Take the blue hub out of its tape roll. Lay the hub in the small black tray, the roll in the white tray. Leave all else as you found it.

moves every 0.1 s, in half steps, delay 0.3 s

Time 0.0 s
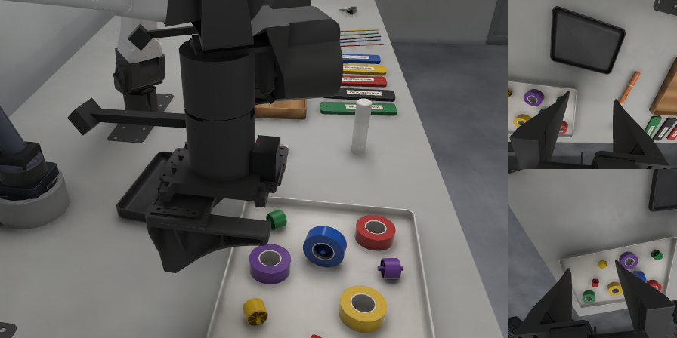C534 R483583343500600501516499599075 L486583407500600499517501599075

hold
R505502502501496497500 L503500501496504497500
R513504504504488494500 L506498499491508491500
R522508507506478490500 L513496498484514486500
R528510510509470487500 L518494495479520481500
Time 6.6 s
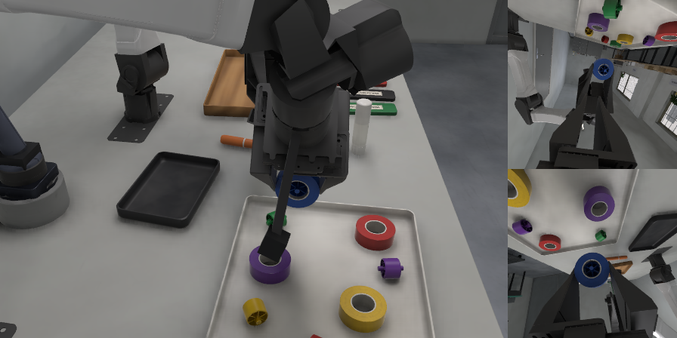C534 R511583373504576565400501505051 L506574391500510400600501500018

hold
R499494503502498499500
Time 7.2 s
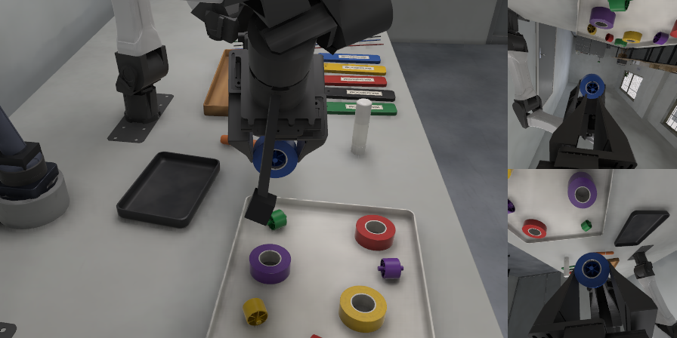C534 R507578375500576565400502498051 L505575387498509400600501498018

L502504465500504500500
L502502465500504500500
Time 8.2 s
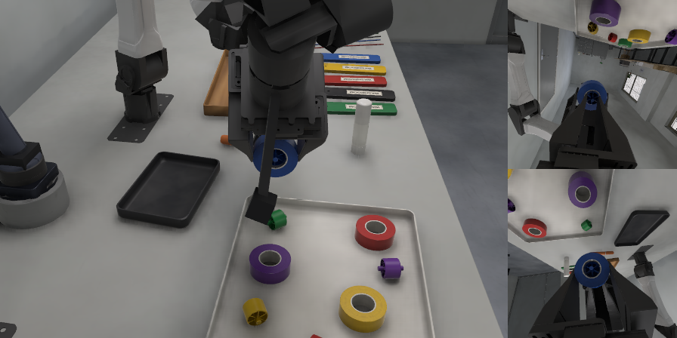C534 R507578375500576565400502498051 L505575378495509401600501496018

hold
hold
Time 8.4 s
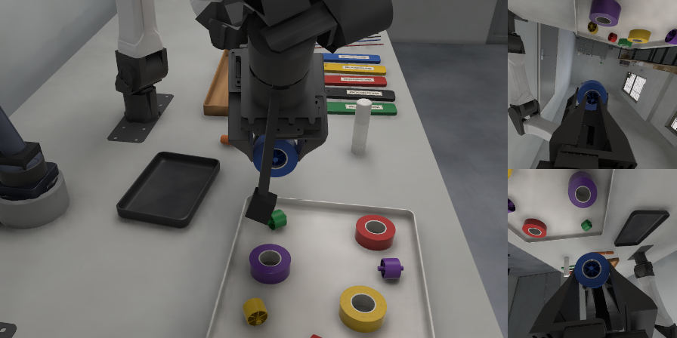C534 R507578375500576565400502498051 L505575378495509401600501496014

hold
hold
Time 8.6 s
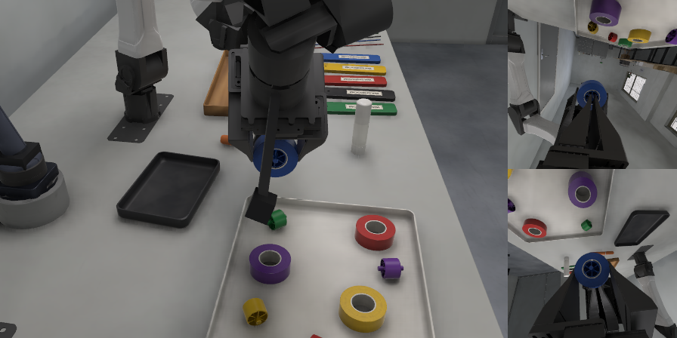C534 R507578375500576565400502498051 L506575378495509401600501496004

R499498503500498500505 L498498505500500500505
L498500514
L498500523
L499502530500500500500
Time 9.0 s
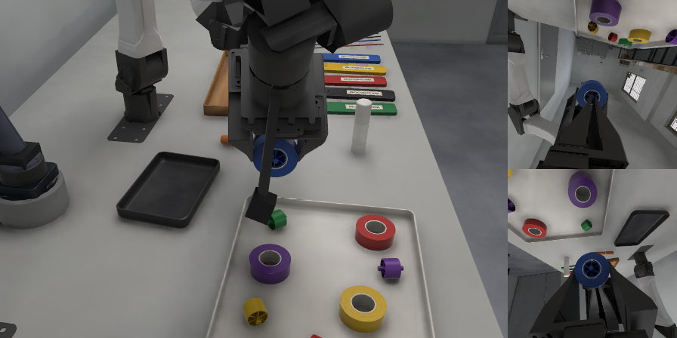C534 R507578375500576565400502498051 L506575378496509401600501496004

L500504536
R500500500 L500504540502500499500
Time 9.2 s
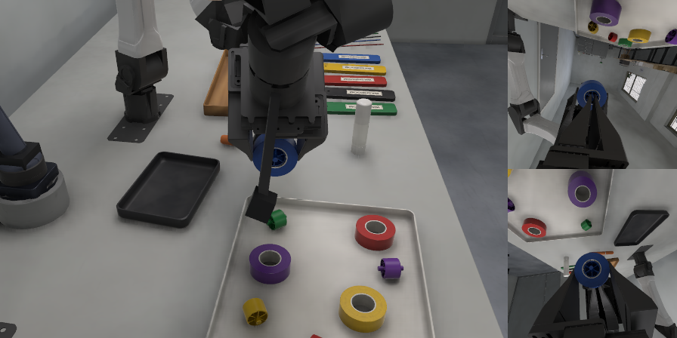C534 R507577375500576565400501498051 L506575380496509400600501496005

R504506500495494498500 L490506534509500500500
R509512500487488496500 L475508526518500500500
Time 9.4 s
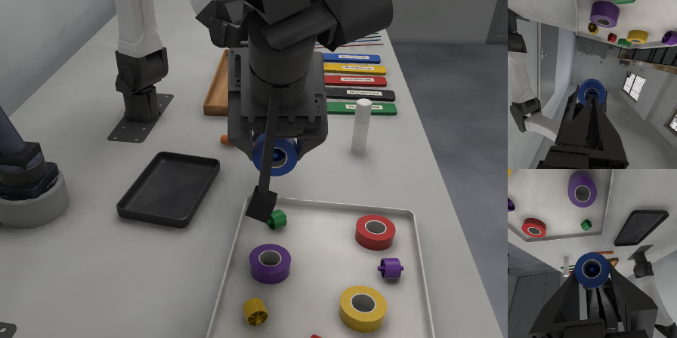C534 R507577375500576565400502498051 L506575382496509400600501496005

R515518499478482491500 L462514526527500500500
R519524497469478489500 L455516530536498500500
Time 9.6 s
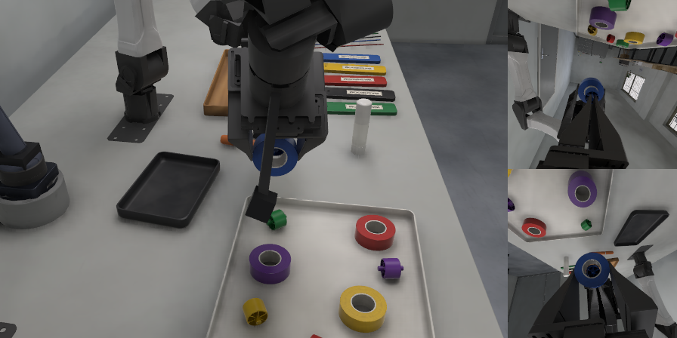C534 R507577375500576565400502497051 L506576386496510401600501496005

R522526495467476488500 L451518532538498501500
R523526493467476488500 L449518533540498500500
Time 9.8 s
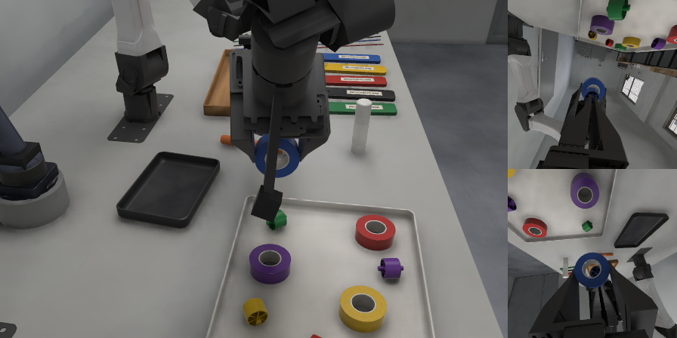C534 R508579375498579561400503493051 L503577388496516401600502496005

R524526494467476488500 L448518534540498500500
R522526495467476488500 L448520534540498500500
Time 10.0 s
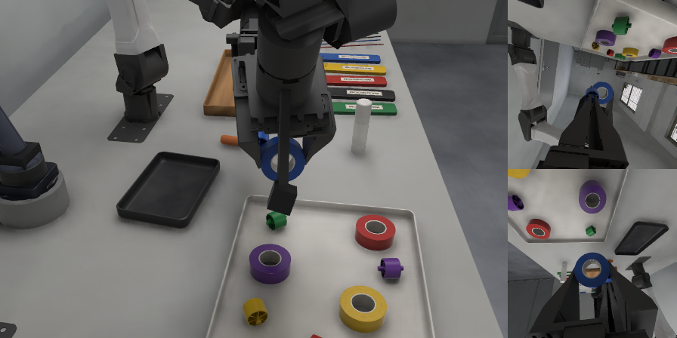C534 R511582375497587550402507483051 L497579392497531405600503497005

R522526495467476488500 L446522530540498500500
R524526494465474489500 L445524528540498500500
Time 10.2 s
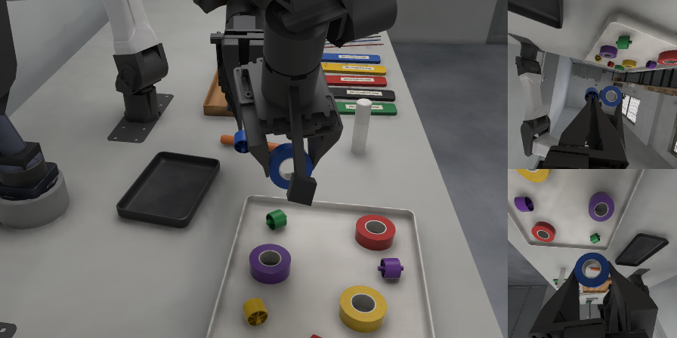C534 R512583375497590543403508477051 L494580394497540408600503498005

R526526493465474489500 L446524526541500497500
R525526492465474489500 L447526523542500499500
